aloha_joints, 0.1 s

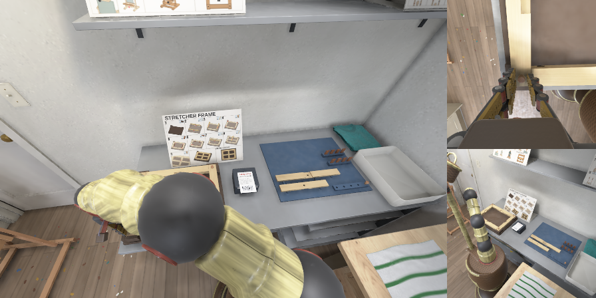R joints -66 19 29 81 2 49 57, 276 577 881, -1 3 -100, 14 -99 -4, 23. Torso joints 125. Base. Camera 52 198 1614, 66 -1 -75, -1 -100 1
[-1.158, 0.325, 0.504, 1.419, 0.027, 0.859, 0.998, 0.17, 0.125, 0.000, 0.000, 0.000]

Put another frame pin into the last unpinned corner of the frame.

[-1.158, 0.316, 0.499, 1.421, 0.026, 0.870, 0.998, 0.18, 0.125, 0.000, 0.000, 0.000]
